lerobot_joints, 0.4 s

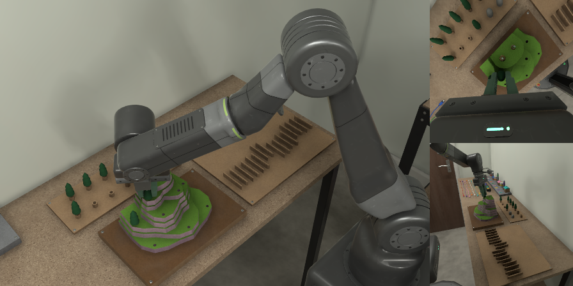R joints -47 36 82 -13 61 93, 494 301 141, 16 -13 -98, -64 -77 0, 18. Torso joints 467. Base. Camera -143 697 972, 53 -50 -68, -69 -72 -1
{"j1.pos": -46.6, "j2.pos": 36.3, "j3.pos": 82.5, "j4.pos": -13.3, "j5.pos": 61.1, "j6.pos": 92.7, "grip.pos": 16, "t1.pos": 466.6, "forward.pos": 0.0, "left.pos": 0.0, "turn_left.pos": 0.0}

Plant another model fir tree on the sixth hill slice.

{"j1.pos": -46.6, "j2.pos": 36.1, "j3.pos": 82.5, "j4.pos": -13.3, "j5.pos": 61.2, "j6.pos": 92.7, "grip.pos": 14, "t1.pos": 466.5, "forward.pos": 0.0, "left.pos": 0.0, "turn_left.pos": 0.0}
